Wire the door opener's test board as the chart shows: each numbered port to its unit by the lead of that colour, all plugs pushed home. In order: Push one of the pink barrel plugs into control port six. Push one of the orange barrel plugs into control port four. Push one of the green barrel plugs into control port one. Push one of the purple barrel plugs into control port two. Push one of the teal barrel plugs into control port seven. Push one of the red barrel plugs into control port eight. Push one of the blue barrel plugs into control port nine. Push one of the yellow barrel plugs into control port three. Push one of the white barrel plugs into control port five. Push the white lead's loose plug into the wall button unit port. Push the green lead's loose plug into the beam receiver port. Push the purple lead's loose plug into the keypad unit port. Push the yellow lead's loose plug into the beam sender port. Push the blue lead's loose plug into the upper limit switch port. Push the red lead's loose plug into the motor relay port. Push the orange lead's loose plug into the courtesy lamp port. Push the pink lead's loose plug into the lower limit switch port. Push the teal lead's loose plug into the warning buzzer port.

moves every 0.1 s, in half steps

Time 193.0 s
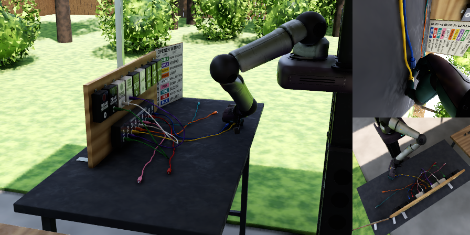C518 R565663724540563567414499551001t517535606i518558608m506544574r490540566l479539559e539577613

Rt502517490i503484489m500500497r500500497l501500497
Rt502517490i503483489m500500497r500500497
Ri503482489m500500497r500500497l501501498
Rm500500497r500500497l500500498
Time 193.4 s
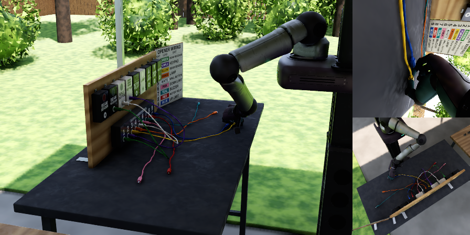C518 R565663724540563567414499551001t518535606i519558608m506544569r490540562l479539556e539577613

Rm500500497r500500497l500500498
hold
Rm500500497r500501497l500501498
R503502501498498501500
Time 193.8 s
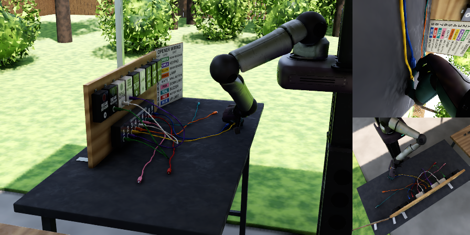C518 R565663724540563567414500551001t517535606i518558608m506544565r490541558l479540553e539577613

R504488500498494501500m500500497l500501498
R503474497498488501500m500501498r499501499
R496464484500484500500t502516491i503484490r499501499l500501499
R486464467500480500500t502511494i503488493m500501499r500501498l500501499
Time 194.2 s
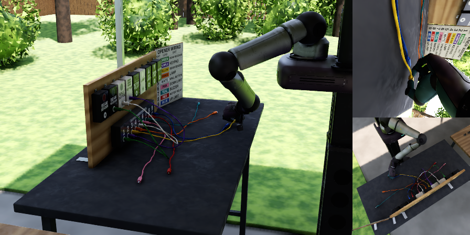C518 R565659723535564569411500545001t517535606i519558608m506545563r490542557l478541551e539574614

R470468436500478500500t501507496i501491495m500501499
R457472412500476500500r500501499e536464408
R448476394500474500500
R445476386500474500500t502508496i501492495
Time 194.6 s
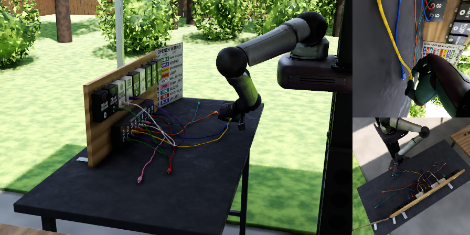C518 R556654708524563574405500531002t517534606i518557608m506545562r490543556l478542551e543568600

R446478383500474500500
R450478382500472500500
R454482381498470501500
R457482377498470501500e588450410
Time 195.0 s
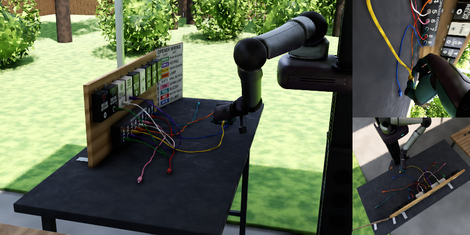C518 R546650687511564576401500515002t518534606i518557608m506545562r490543556l478542551e555559582

R462484375498468501500e586448421
R466484374500466500500e566436443
R469484375500466500500e530418476
R466480378500464500500t501510496e505404496
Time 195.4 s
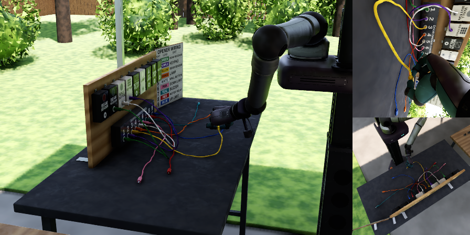C518 R539647664495564577400500494002t518534606i518557608m506545562r490543556l478542550e567548571

R458466386498462501500t501511494i502490494e498400507
R451450397498458501500t501513493i502489493e510406505
R440432413498456501500t501515492i503487492
R436418430500456500500t501516491i503485491
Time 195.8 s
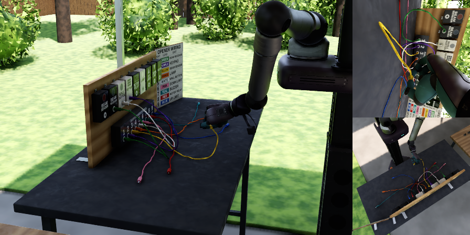C518 R529638647477564573405500470001t518535606i518557608m506545562r490543556l478542551e568531572

R430408449500456500500t502518490i504484490
R427404459498456501500
R420410463497456499500
R413418460497456499500i504483489e482400566
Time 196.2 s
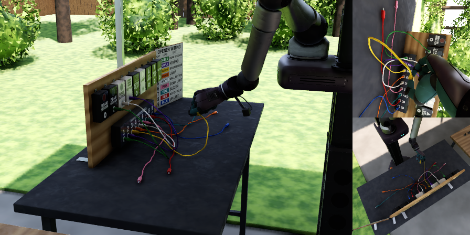C518 R515623638459565564416500446001t518535606i518557608m506545562r490543556l478542550e570514577

R402436455500456500500e476420567
R393452452498458501500e470444562
R388472450498460501500
R385486449498462501500
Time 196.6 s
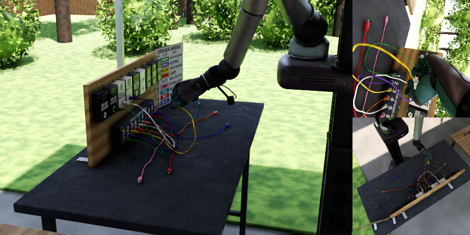C518 R495615629444565552432500427001t518535606i518557608m506545562r490543556l478542550e565502588

R385496449500462500500
R385500449500462500500
R384502447498462501500
R384502447498464501500
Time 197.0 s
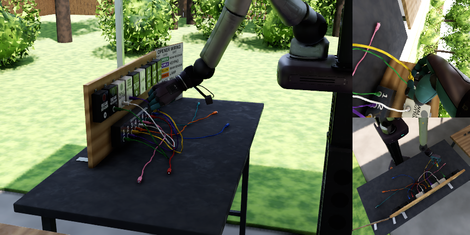C518 R474615619434565538450500413002t518535606i518557608m506545562r490543556l478542551e557504595

R385502449498464501500
R389502454497466499500
R402504466497470499500e449538547
R416508480498474501500
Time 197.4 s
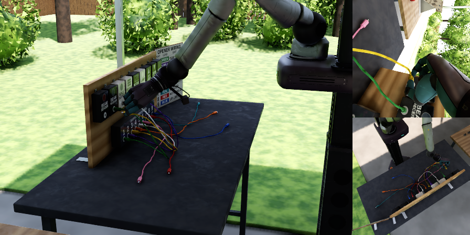C518 R454616611428565524468500405002t518535606i518557608m506545562r490543556l478542551e548508604

R434512495498480501500
R448512502498484501500
R468508506
Rt502516490i504485490
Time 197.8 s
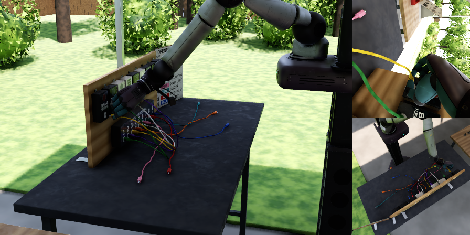C518 R445618611426565518476500403002t518535606i518557608m506545562r490543556l478542550e542515610

Rt501512493i502488493r500501500
R503498501t501508495i502492495
hold
hold
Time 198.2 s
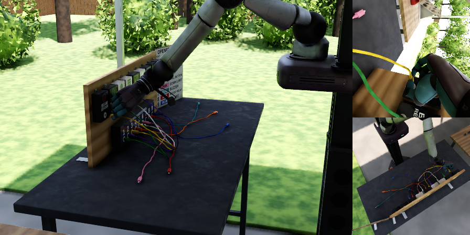C518 R445618611426565518477500403002t518534606i519557608m506545562r490543556l478542551e541515610

R495498504
R488496507500498500500
R486496507
R489498506
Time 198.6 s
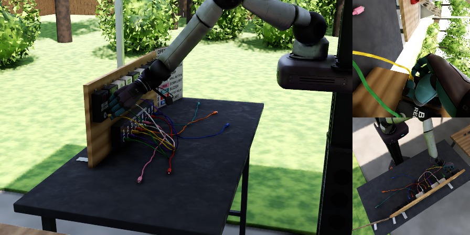C518 R443618612426565517477500403002t518534606i519557608m506545562r490543556l478542551e540516611

R491498505
R491496503
R493496505
R492496503t501509495
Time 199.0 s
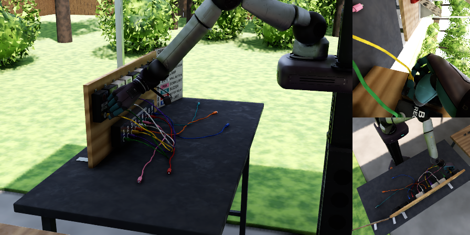C518 R441618612426565517477500403002t518534606i519557608m506545562r490543556l478542551e540517612

R492498503t501511494i501490494
R491498503t501513493i502488493
R491498505t501515492i503486492
R489496506t500516491i503485491
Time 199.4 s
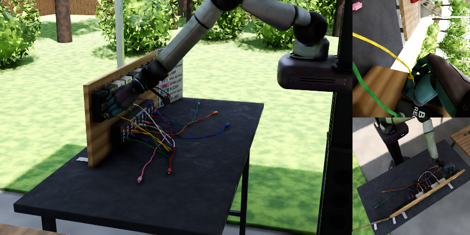C518 R440618612426565517478500403002t519534606i518557608m506545562r490543556l478542551e539517613

R488496507t500518490i503484490
R488496507
R486498507
R484498508
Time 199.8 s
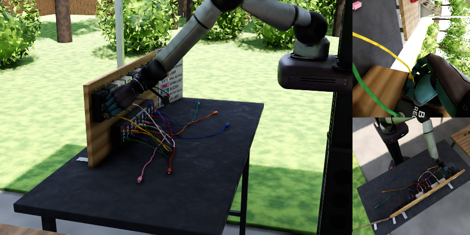C518 R440618613426565517477500403002t519534605i519557608m506545562r490543556l478542551e539518613

hold
R488498507
hold
hold
hold
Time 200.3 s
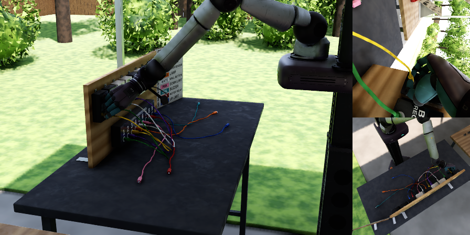C518 R439618613426565517478500403002t519534606i519557607m506545562r490543556l478542551e539518614

R495498504t499509496i501491496
R499498503t500501500i500499500
R501498502t500498500i500502500
R503498501t500495501i500504500
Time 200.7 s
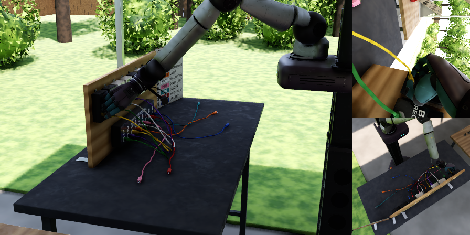C518 R439618613426565517477500403004t520533606i519558607m506545562r490543556l478542551e539518613

Ri500504500
R509496501t500498500i500504500m500500501
R515482499t499501500i499502500m500499505r500499502l500499501
R523468498500502500500m500498507r500498506l500498505
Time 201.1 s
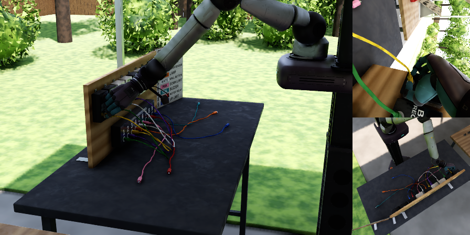C518 R440617613426565517477500403008t519530606i518563607m506545565r490543557l478541551e539517613

R542456504500506500500t498500500i499501500m500498507r500498504l500499504
R561454514500512500500t499500500m500500506r500498506l501499506
R579466541500524500500m500500502r500499505
R590482565500534500500m500500502l501499504e542454469
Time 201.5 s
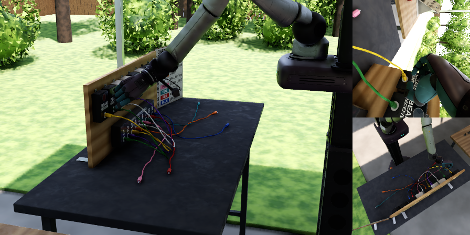C518 R450610616428565524468500405008t518531606i518564608m506543572r490540564l479539558e545507610

R595496584500542500500m500500502l500500502e538468465
R595500589500544500500r500500501l500500501
R594502591503544501500m500500502
R595506590503544501500
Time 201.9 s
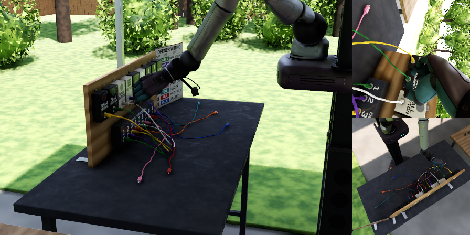C518 R467611632436565541445500416008t518531606i518564608m506543574r490540566l479539559e551502605

R594514591503544501500
R593522589500542500500
R593530589500540500500
R591534590502538499500e495536474
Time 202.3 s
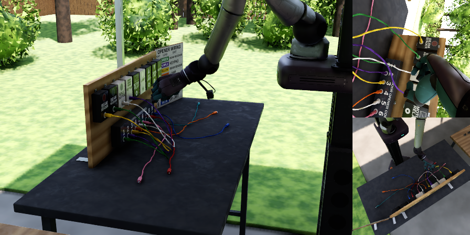C518 R484615648448565556426499433008t518531606i518564608m506543574r490540566l479539559e553503601

R590534588503538501500
R590534588503538501500
R590536588503538501500
R591538590502538499500
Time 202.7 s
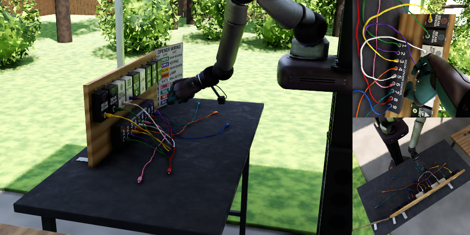C518 R500621664462564567413500451008t518531606i518564608m506543574r490540566l479539559e551511598

R591536590500538500500
R591536590500538500500
R590536588500538500500
R590536588502538499500
